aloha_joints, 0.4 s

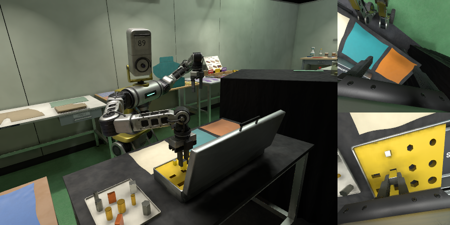R joints 84 53 -79 85 86 -96 53, 500 -316 96, 0 0 -100, 37 93 0, 19. L joints 154 67 -119 121 125 -104 52, 299 280 282, 0 0 -100, 0 100 0, 110. Torso joints 359. Base. Camera 855 -955 557, -52 80 -31, 85 53 -6
[2.682, 1.166, -2.082, 2.111, 2.189, -1.822, 0.915, 1.00, 1.468, 0.921, -1.377, 1.476, 1.499, -1.679, 0.929, 0.17, 0.359, 0.000, 0.000, 0.000]

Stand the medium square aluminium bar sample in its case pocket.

[2.682, 1.166, -2.082, 2.111, 2.189, -1.822, 0.915, 1.00, 1.462, 0.923, -1.378, 1.476, 1.496, -1.672, 0.926, 0.11, 0.359, 0.000, 0.000, 0.000]
